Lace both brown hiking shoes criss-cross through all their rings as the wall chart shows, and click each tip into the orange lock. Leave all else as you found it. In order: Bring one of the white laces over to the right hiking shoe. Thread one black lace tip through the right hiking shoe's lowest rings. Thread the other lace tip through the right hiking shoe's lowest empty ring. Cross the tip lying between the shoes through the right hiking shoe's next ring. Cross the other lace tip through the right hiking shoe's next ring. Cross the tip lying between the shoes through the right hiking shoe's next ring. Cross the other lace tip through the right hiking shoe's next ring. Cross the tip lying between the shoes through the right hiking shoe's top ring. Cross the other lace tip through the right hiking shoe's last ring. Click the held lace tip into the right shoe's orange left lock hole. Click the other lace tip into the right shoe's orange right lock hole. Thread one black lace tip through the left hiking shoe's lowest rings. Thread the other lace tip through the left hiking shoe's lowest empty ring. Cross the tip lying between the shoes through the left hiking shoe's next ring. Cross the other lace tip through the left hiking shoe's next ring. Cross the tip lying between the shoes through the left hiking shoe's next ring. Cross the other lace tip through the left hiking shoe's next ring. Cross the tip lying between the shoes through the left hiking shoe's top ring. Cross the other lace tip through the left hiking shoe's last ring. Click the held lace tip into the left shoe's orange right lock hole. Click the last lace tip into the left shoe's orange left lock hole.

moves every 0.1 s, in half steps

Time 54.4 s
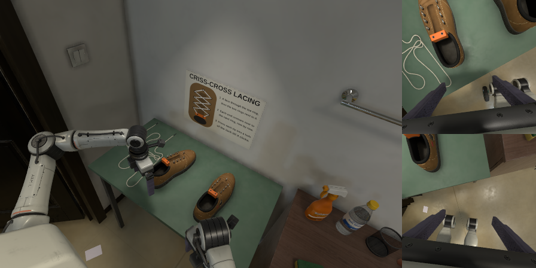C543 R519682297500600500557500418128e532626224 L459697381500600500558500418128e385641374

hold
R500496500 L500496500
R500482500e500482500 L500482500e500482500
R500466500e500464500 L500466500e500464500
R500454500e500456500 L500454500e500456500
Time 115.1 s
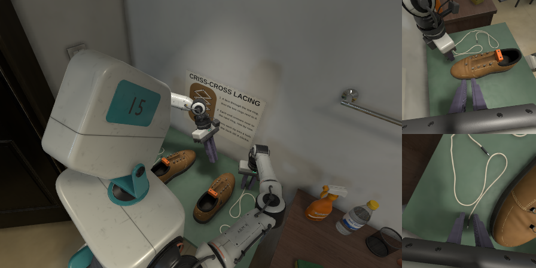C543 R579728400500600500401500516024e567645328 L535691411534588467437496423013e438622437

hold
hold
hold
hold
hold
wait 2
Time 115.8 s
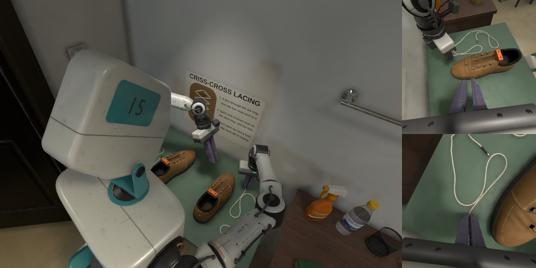C543 R579728400500600500401500516004e567645328 L535691411534588467437496423013e438622438

R500484500500496500500 L505508497
R500462498500488500500 L510518492
R501428494500470500500e509456488 L517532487
R501404486500450502500e513444480 L522540484
R496402471500434502500 L518534485
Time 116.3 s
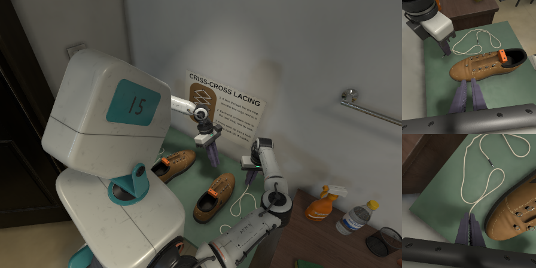C543 R580713399500600500400500493004e569636325 L538697409534588467437496423013e442624437

R486418454500426502500 L512524490
R471448438500422500500 L507510495502500500500
R457476435498424500500 L502502498
R447496462500438502500
R443506500501454504500
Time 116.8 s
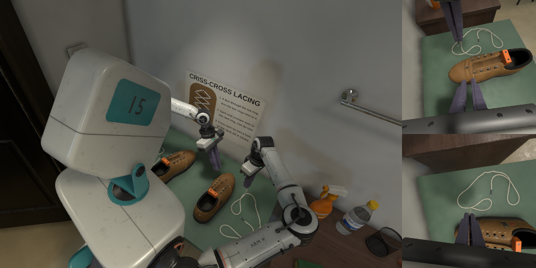C543 R571701385500600501427501432004e577629310 L540700407534588468437496423013e444625437

R445514525503474507500
R452514532505490507500
R468510526505498507500
R480506516
R490502508
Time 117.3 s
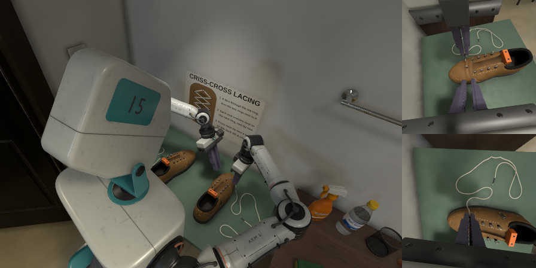C543 R560703391495600504436500423004e575632315 L540701407534588468437496423013e444625437

R497500503
R500500500502500500500
R500500500
hold
hold
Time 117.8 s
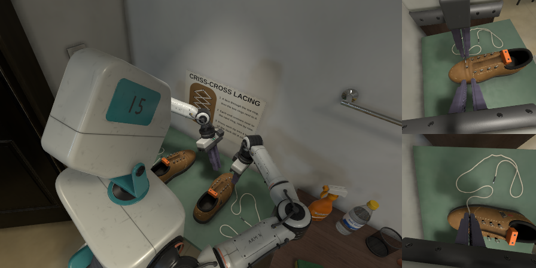C543 R559703392495600505436500423004e575632315 L540700407534588468437496423013e444625437

R500506500502500502500 L500500500500500500497
R500514502503502505500
R498522502505502505500 L502502498
R496524501505500505500 L505504497
R495518503505500507500 L510508492
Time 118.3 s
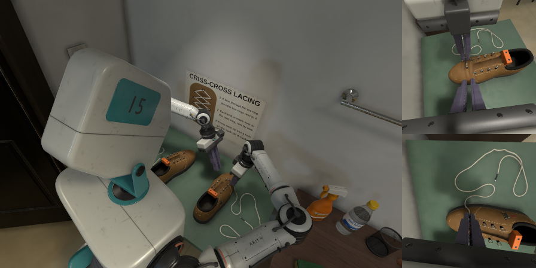C543 R559708393490599508436500423004e576635313 L541701407534588468437496423010e445625436

R492510507505500507500 L515510489
R490504508505500505500 L517510487
R490500510505500505500 L517510487500502500500
R490500510 L517512487
R490500510503500503500 L517514487
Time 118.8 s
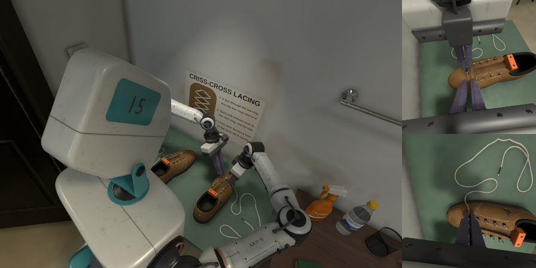C543 R556709395486598512435500424004e576637313 L545704404533588467436496423010e450627435

R490498508503500503500 L517516489
R493498505 L515516489
R495500503502500502500 L512514490
L508512492
L505506495
